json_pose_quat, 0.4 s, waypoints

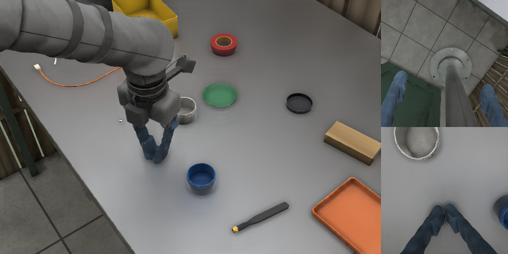R 604 -274 12, 0 0 -100, -40 -92 0, 2. L 340 1 285, 0 0 -100, -39 -92 0, 124. Camera 44 -453 713, 66 13 -74, 16 -99 -3
{"right": {"position": [0.604, -0.274, 0.012], "rotation": [0.000, -0.979, 0.203, 0.001], "gripper": 0.002}, "left": {"position": [0.340, 0.001, 0.285], "rotation": [0.001, 0.980, -0.200, 0.000], "gripper": 0.124}}

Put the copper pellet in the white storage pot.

{"right": {"position": [0.611, -0.279, 0.022], "rotation": [-0.001, -0.979, 0.203, 0.001], "gripper": 0.003}, "left": {"position": [0.340, 0.001, 0.284]}}
